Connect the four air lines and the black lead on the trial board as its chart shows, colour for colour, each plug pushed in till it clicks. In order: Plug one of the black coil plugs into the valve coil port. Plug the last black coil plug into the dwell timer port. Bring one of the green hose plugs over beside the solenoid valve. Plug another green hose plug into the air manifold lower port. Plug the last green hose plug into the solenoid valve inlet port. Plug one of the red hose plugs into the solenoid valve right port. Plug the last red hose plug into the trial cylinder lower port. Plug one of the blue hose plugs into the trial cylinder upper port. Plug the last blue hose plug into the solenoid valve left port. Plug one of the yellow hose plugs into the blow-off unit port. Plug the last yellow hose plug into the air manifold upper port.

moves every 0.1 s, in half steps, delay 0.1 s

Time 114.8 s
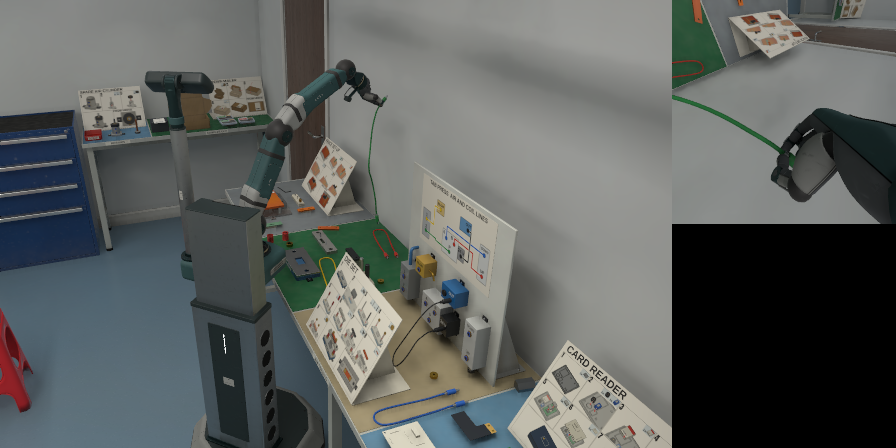C526 R549645810584554493488530595000t517537605i519553608m507545563e452651737

hold
hold
hold
hold
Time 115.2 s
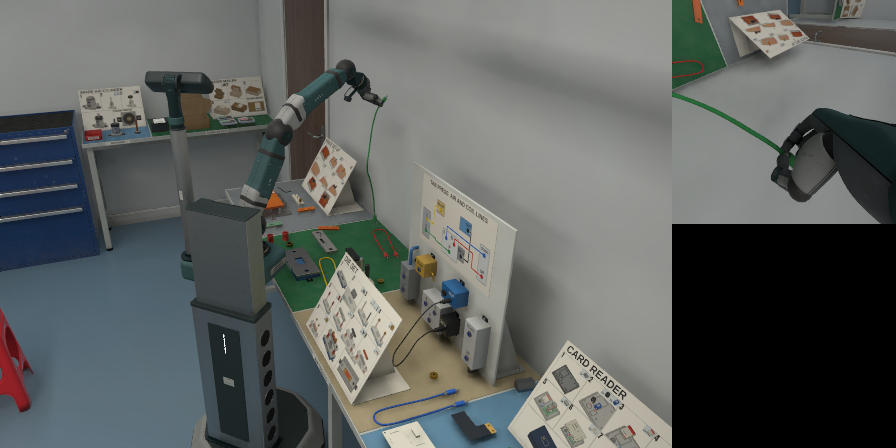C526 R549645810584554493488530595000t517537605i519553608m507545563e452651737

hold
Rt503520488i504482486
hold
Ri505481484
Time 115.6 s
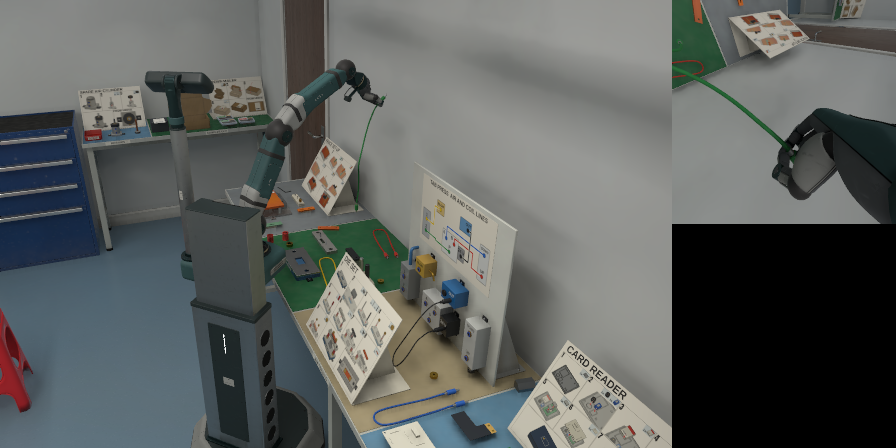C526 R549645810584554493488530595000t517540605i520549607m507545562e452651737

Rt504521486i505480483
hold
hold
Ri505480482
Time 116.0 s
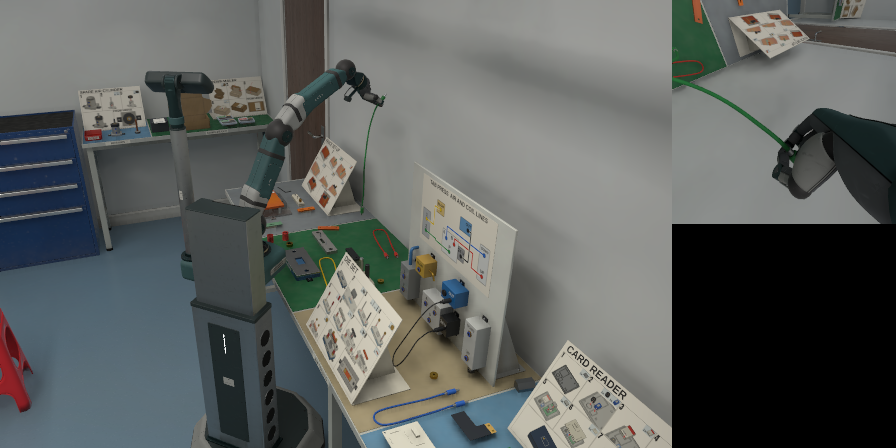C526 R549645810584554493488530595000t517540606i520549608m507545562e452651737

hold
hold
hold
hold
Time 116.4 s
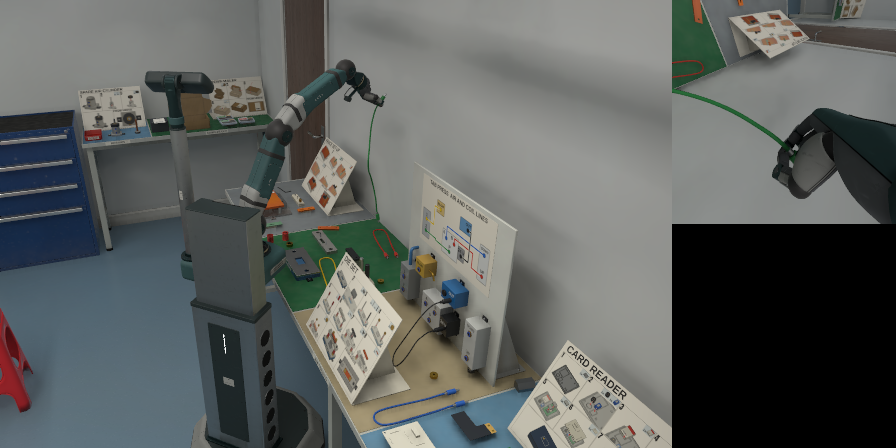C526 R549645810584554493488530595000t517540606i520549608m507545562e452651737

hold
hold
hold
hold
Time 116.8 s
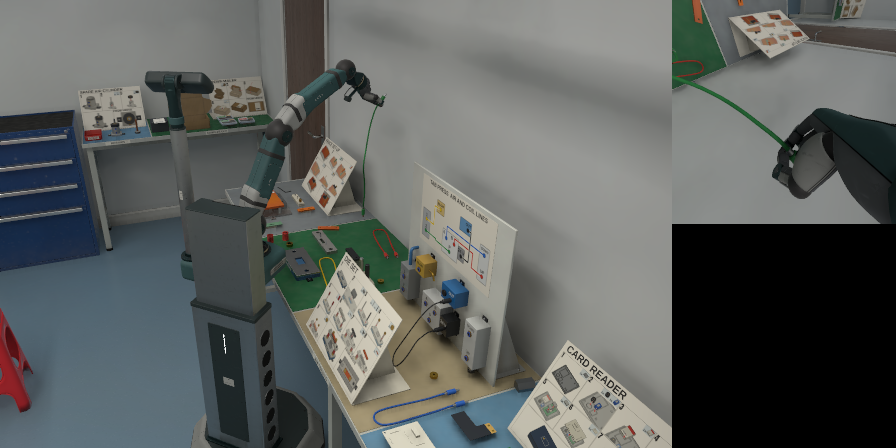C526 R549645810584554493488530595000t517540606i520549608m507545562e452651737

hold
hold
hold
hold
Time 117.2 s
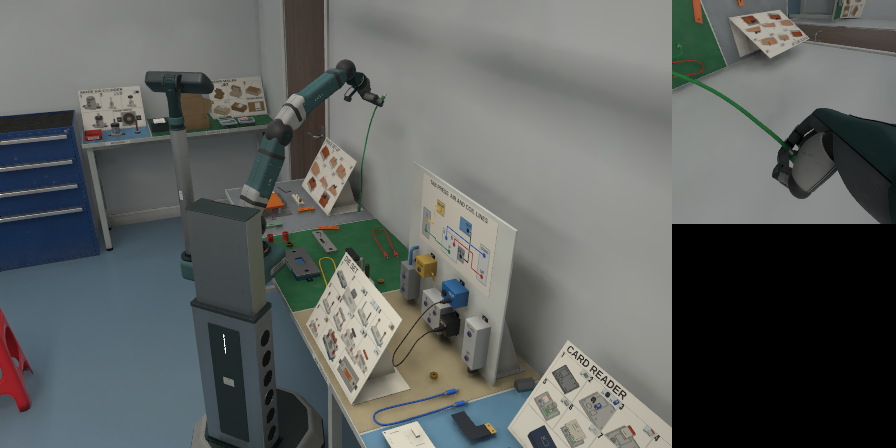C526 R549645810584554493488530595000t517540606i520549608m507545562e452651737

hold
hold
hold
hold
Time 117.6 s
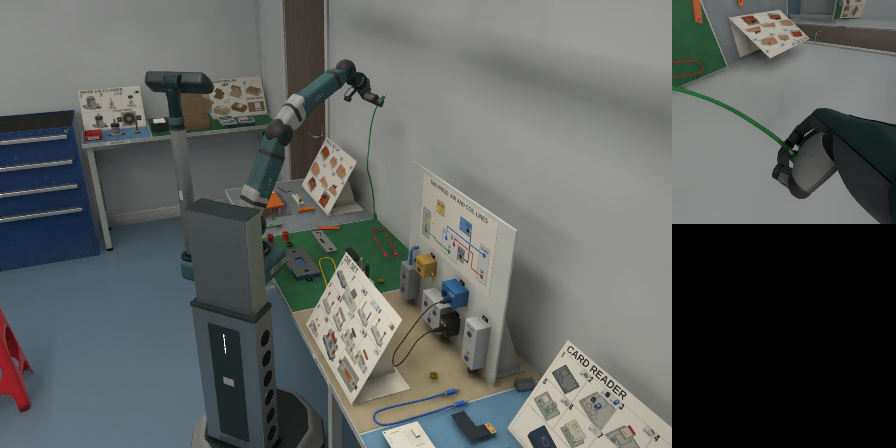C526 R549645810584554493488530595000t517540606i520549608m507545562e452651737

hold
hold
hold
hold
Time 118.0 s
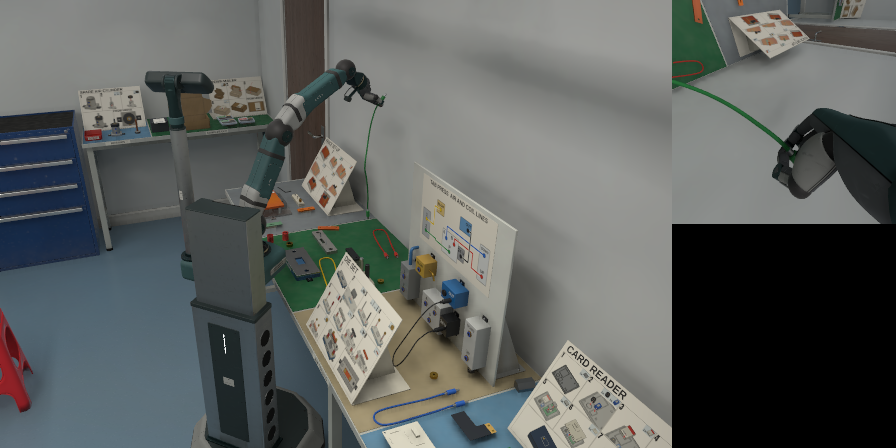C526 R549645810584554493488530595000t517540606i520549608m507545562e452651737

hold
hold
hold
hold
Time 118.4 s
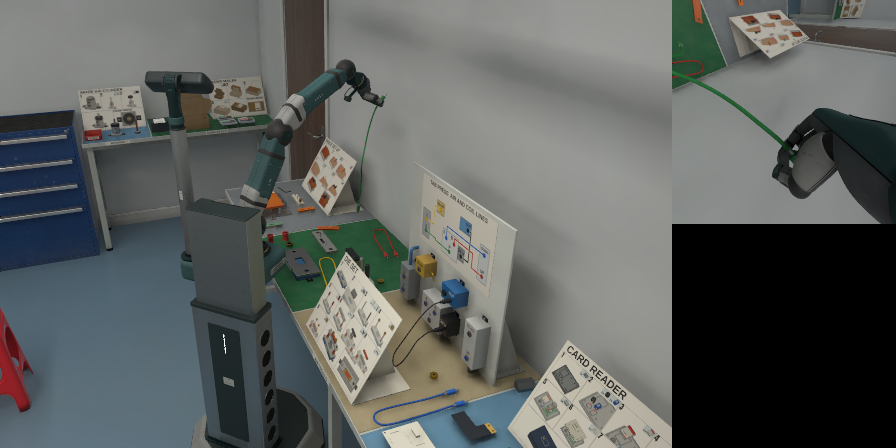C526 R549645810584554493488530595000t517540606i520549608m507545562e452651737

hold
hold
hold
hold
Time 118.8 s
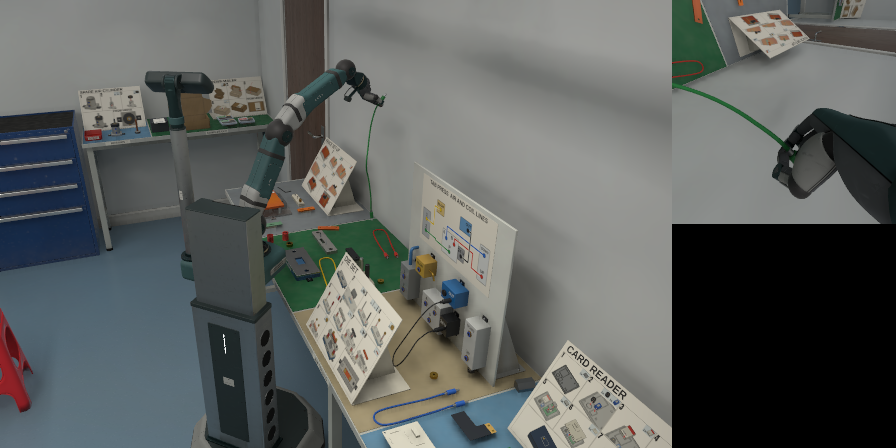C526 R549645810584554493488530595000t517540606i520549608m507545562e452651737

hold
hold
hold
hold
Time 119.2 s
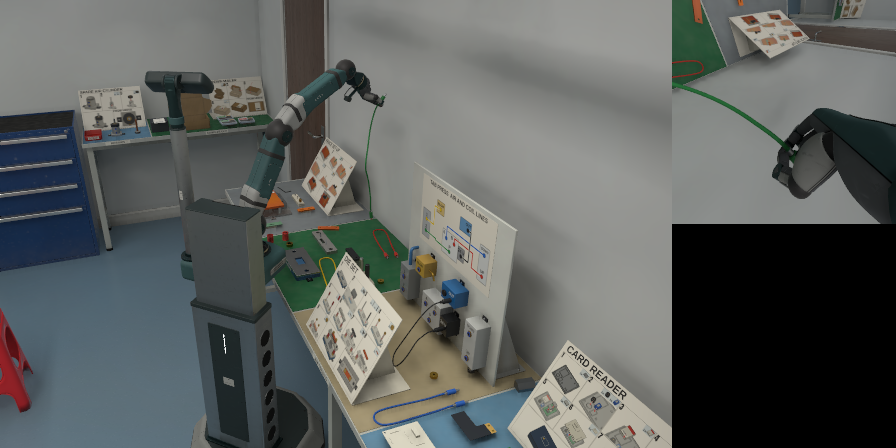C526 R549645810584554493488530595000t517540606i520549608m507545562e452651737

hold
hold
hold
hold
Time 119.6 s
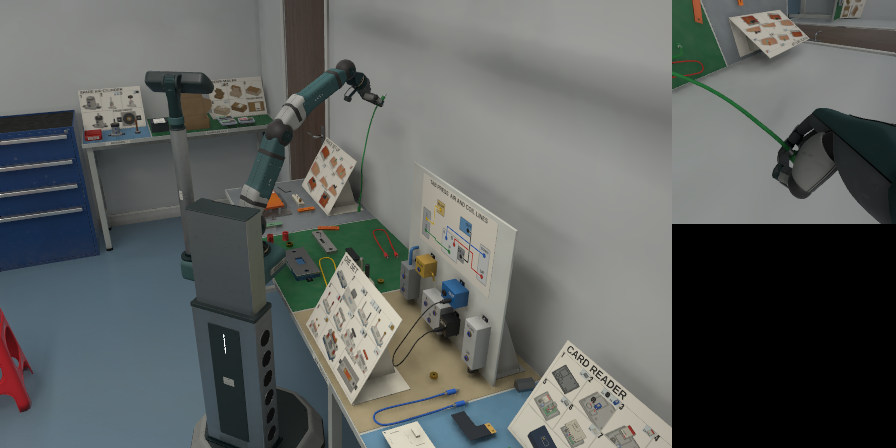C526 R549645810584554493488530595000t517540606i520549608m507545562e452651737

hold
hold
hold
hold
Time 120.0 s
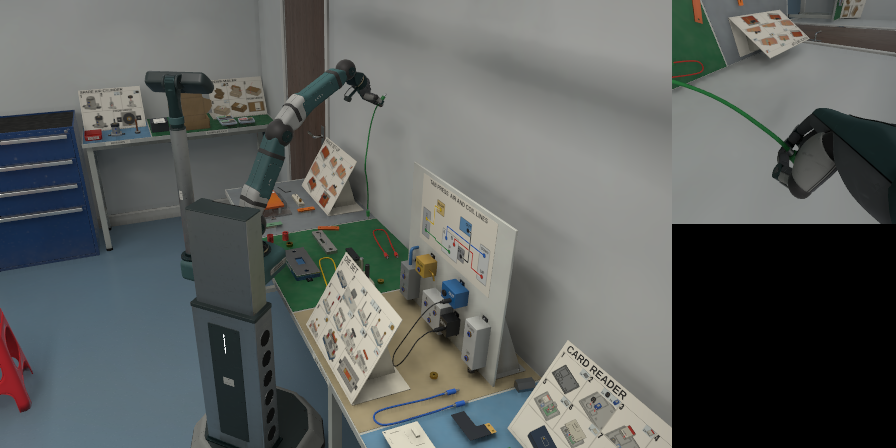C526 R549645810584554493488530595000t517540606i520549608m507545562e452651737

hold
hold
hold
hold
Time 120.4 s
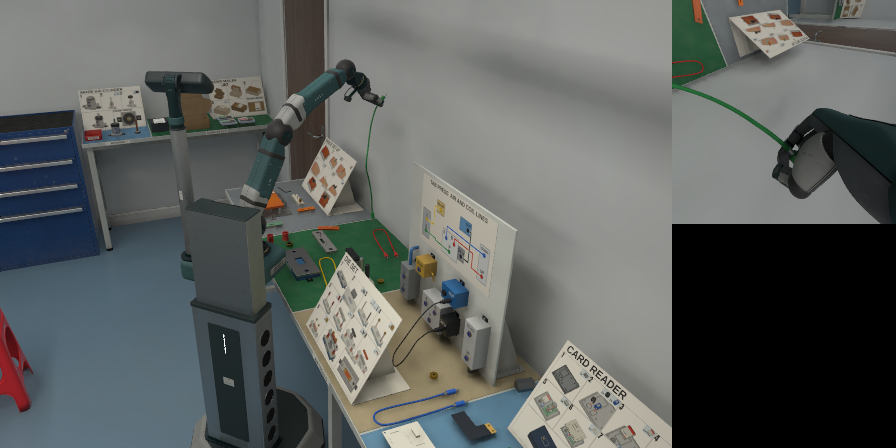C526 R549645810584554493488530595000t517540606i520549608m507545562e452651737

hold
hold
hold
hold
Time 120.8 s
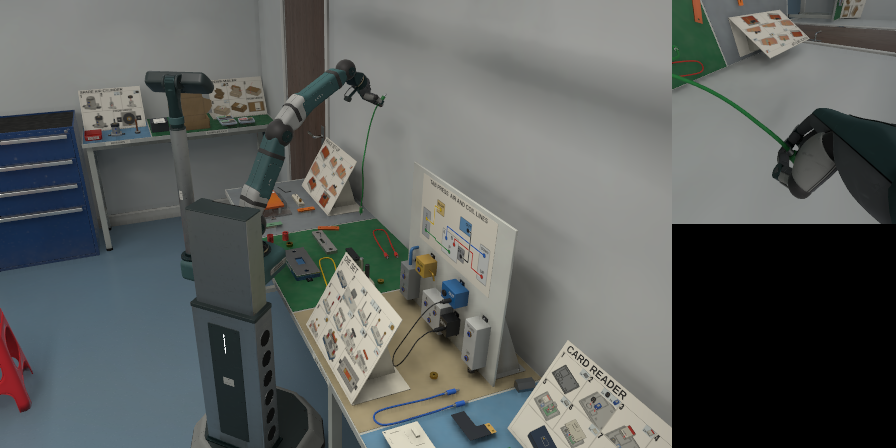C526 R549645810584554493488530595000t517540606i520549608m507545562e452651737

hold
hold
hold
hold
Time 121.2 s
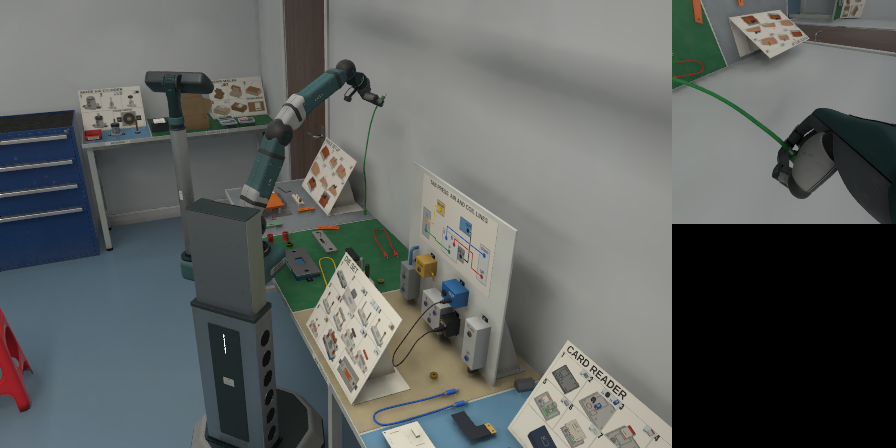C526 R549645810584554493488530595000t517540606i520549608m507545562e452651737

hold
hold
hold
hold
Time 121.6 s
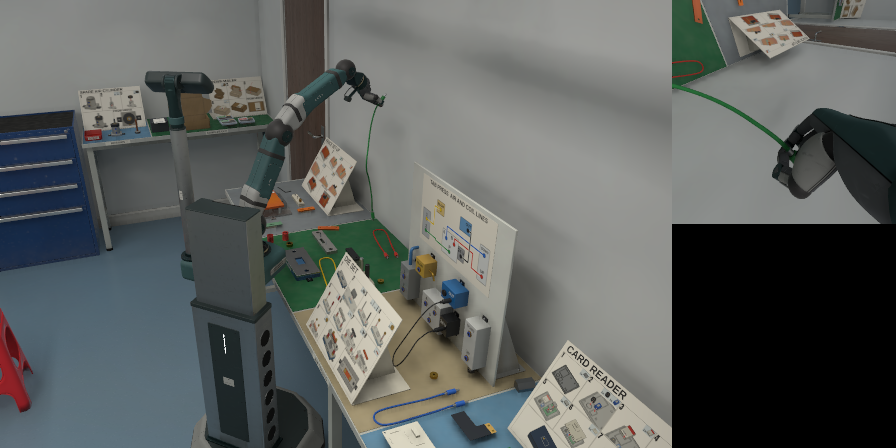C526 R549645810584554493488530595000t517540606i520549608m507545562e452651737

hold
hold
hold
hold
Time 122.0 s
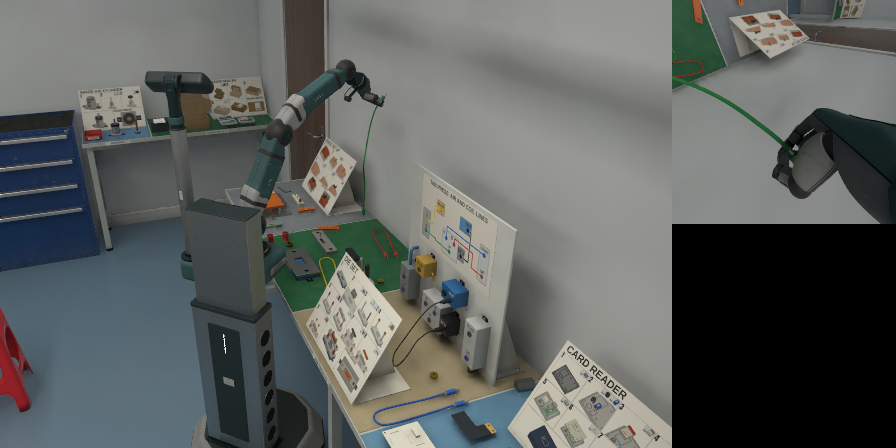C526 R549645810584554493488530595000t517540606i520549608m507545562e452651737

hold
hold
hold
hold
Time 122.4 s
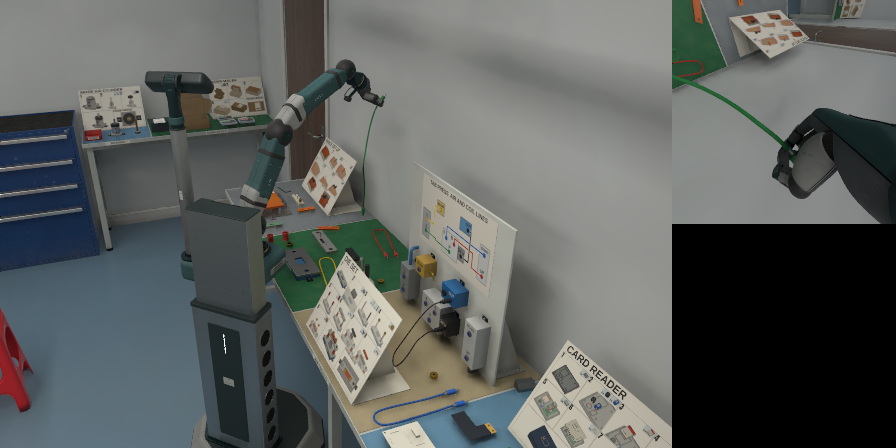C526 R549645810584554493488530595000t517540606i520549608m507545562e452651737

hold
hold
hold
hold
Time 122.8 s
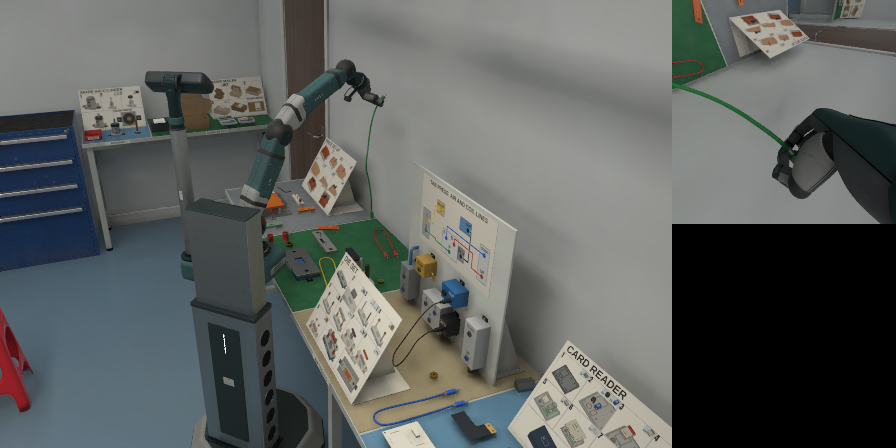C526 R549645810584554493488530595000t517540606i520549608m507545562e452651737

hold
hold
hold
hold
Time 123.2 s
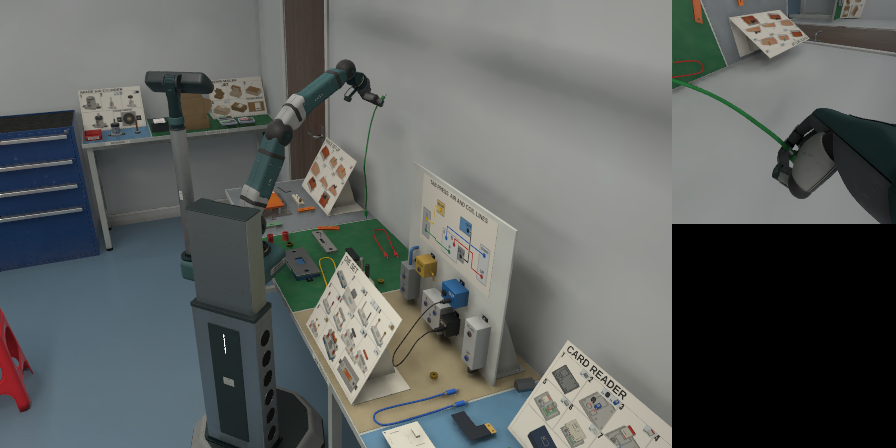C526 R549645810584554493488530595000t517540606i520549608m507545562e452651737

hold
hold
hold
hold
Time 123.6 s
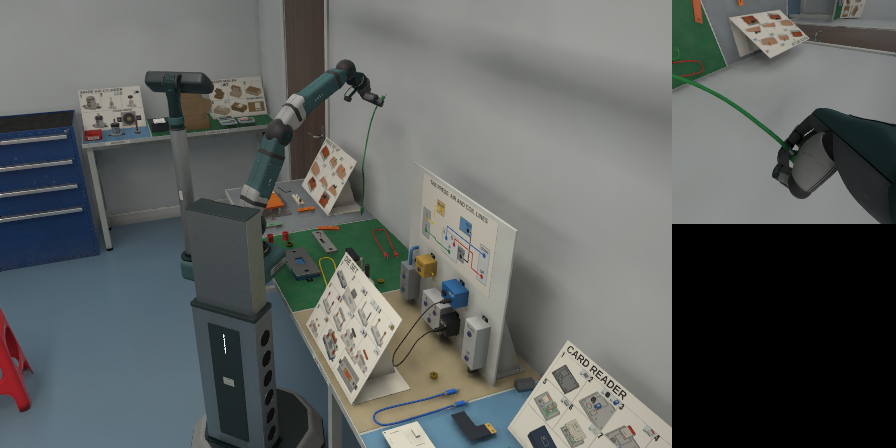C526 R549645810584554493488530595000t517540606i520549608m507545562e452651737

hold
hold
hold
hold
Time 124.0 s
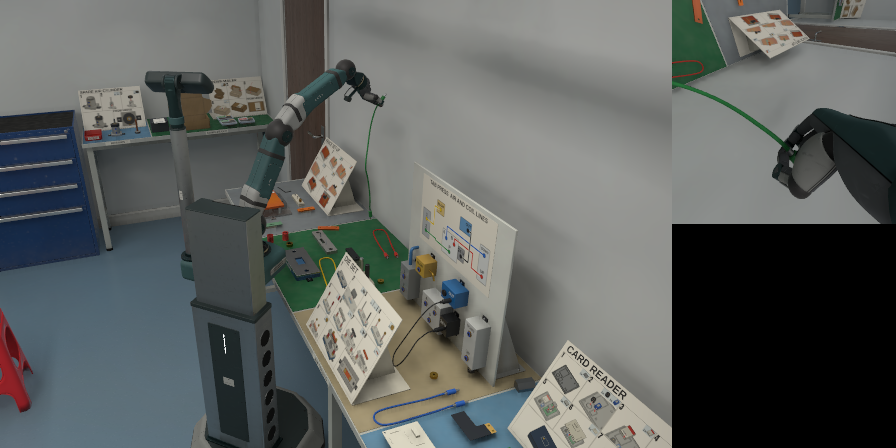C526 R549645810584554493488530595000t517540606i520549608m507545562e452651737

hold
hold
hold
hold
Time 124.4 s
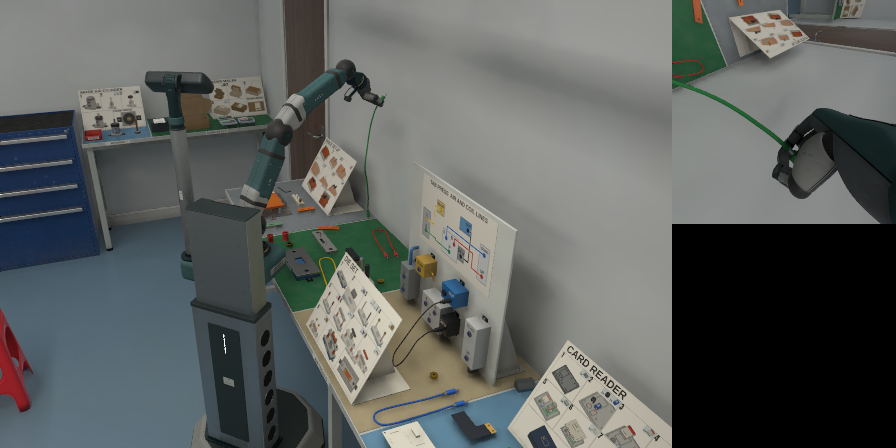C526 R549645810584554493488530595000t517540606i520549608m507545562e452651737

hold
hold
hold
hold
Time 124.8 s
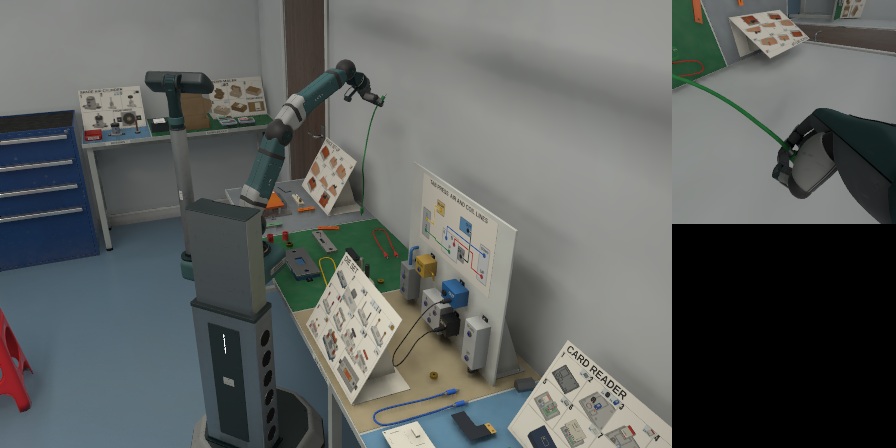C526 R549645810584554493488530595000t517540606i520549608m507545562e452651737

hold
hold
hold
hold
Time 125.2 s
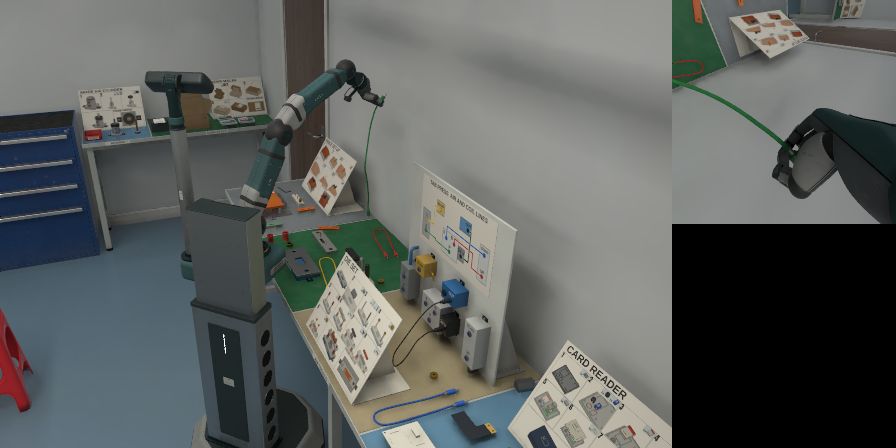C526 R549645810584554493488530595000t517540606i520549608m507545562e452651737

hold
hold
hold
hold
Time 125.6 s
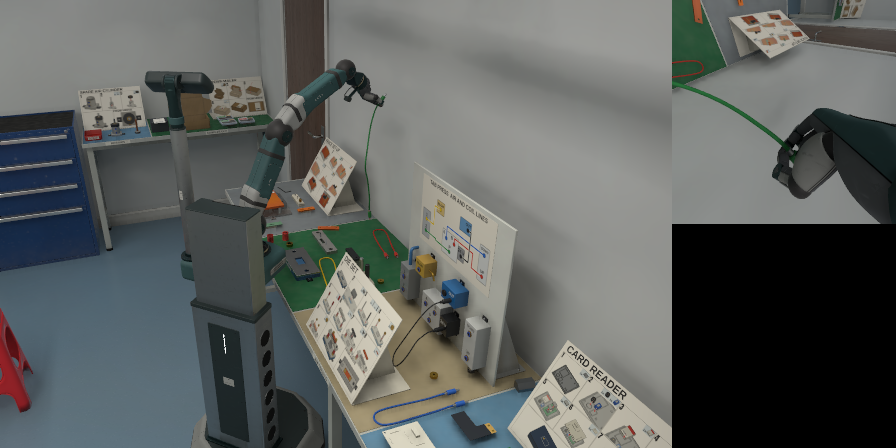C526 R549645810584554493488530595000t517540606i520549608m507545562e452651737

hold
hold
hold
hold
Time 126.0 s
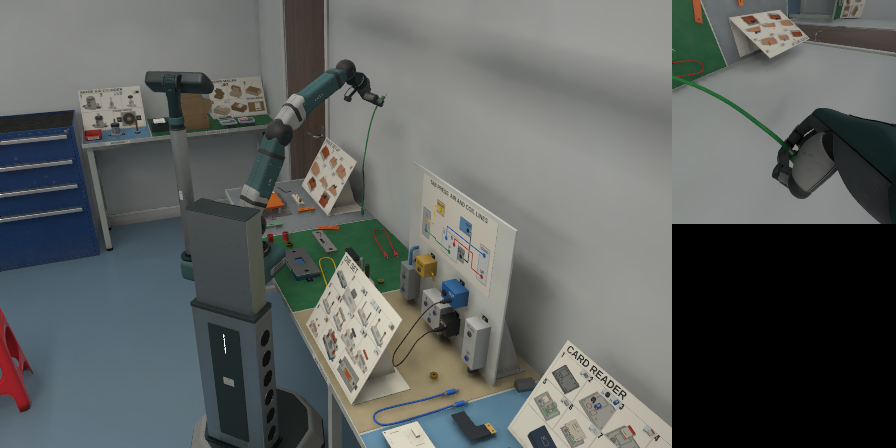C526 R549645810584554493488530595000t517540606i520549608m507545562e452651737

hold
hold
hold
R503502482497502500500
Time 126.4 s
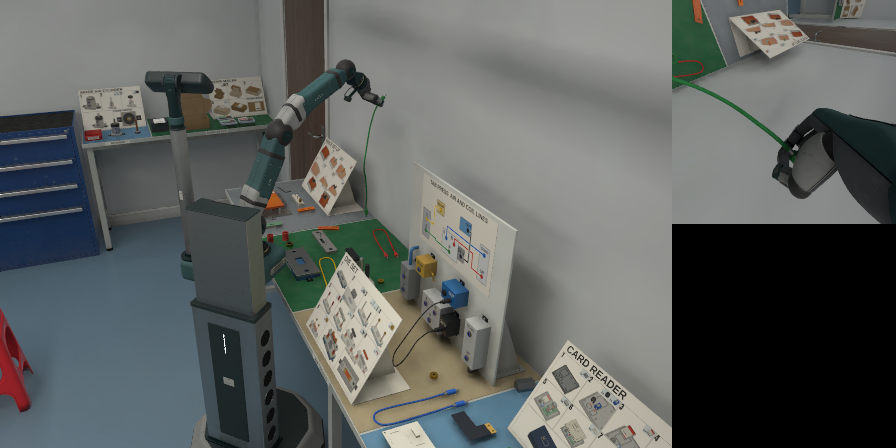C526 R549645810584554493488530595000t517540606i520549608m507545562e452651737

R506504465496502499500
R507506446493504500500
R506508430490504500500t504520486i505481483
R506512420488506499500t503517489i504484486
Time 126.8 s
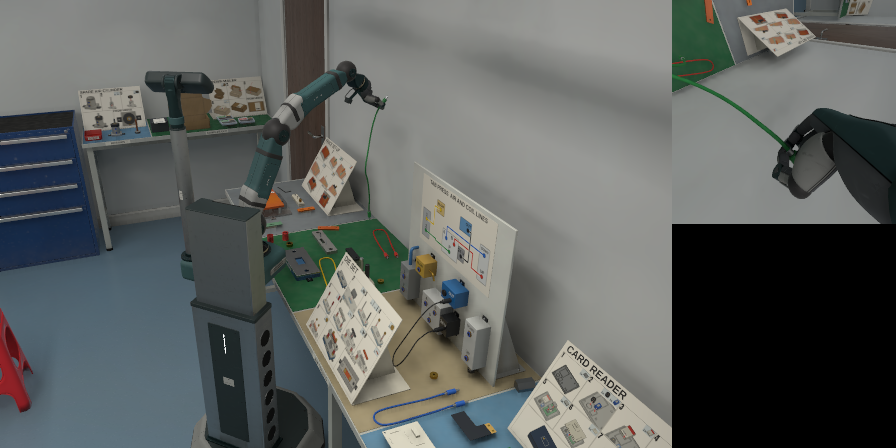C526 R550647799584553489491535593000t517540606i520549608m507545562e449649732

R506514413488506499500t503519488i504482485
R506516410487506501500t504521486i505480483
R504516409489508502500t504521485i505480482
R503518408490508500500t502510494i502492493m500500501
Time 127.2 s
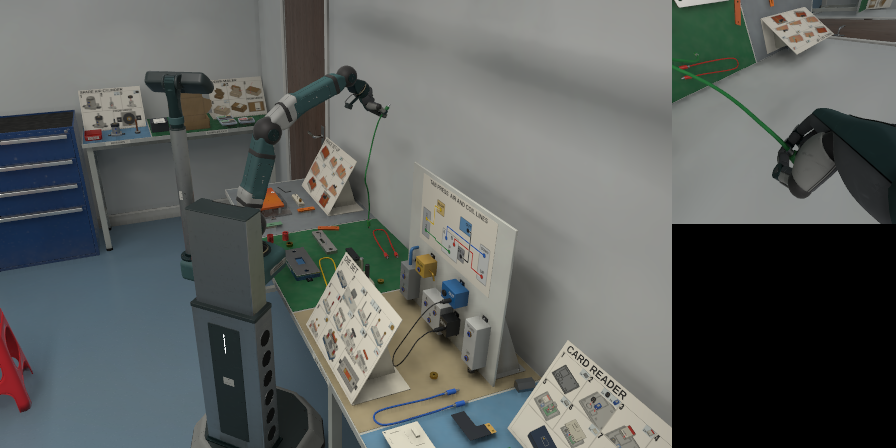C526 R551650780584551481495542590000t517541606i520549608m507545562e442645724

R501518407490508497500t502509495i502493494m500500503
R498520407490508497500t502512493i502491492m500499503
R497520409491508499500t504521485i505479482m500500501
R497520409492510497500
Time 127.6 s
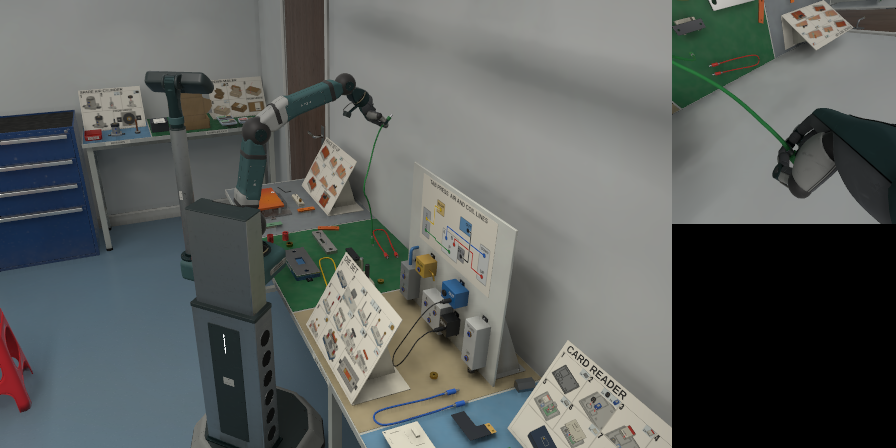C526 R551655761584547472501549587000t517541606i520550608m507544564e433644717

R496520408491510496500m500501499
R496522408492510494500i505479481
R496522408493510492500m500500499
R498520407493512490500
